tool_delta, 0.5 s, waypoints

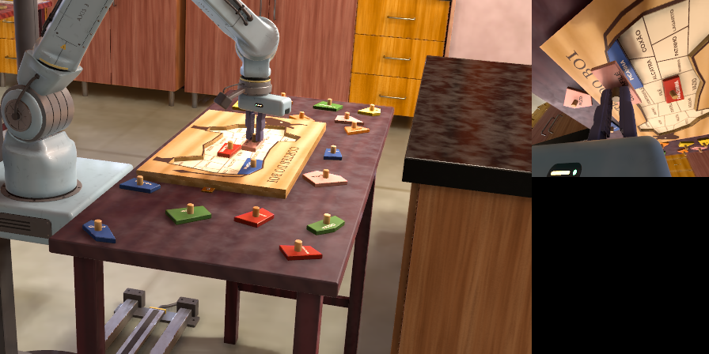R -4 478 1553, 0 100 -1, -87 0 49, 11. Base. Camera 575, 2 35 94, 100 -5 0

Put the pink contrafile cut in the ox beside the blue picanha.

R409535523499499492497
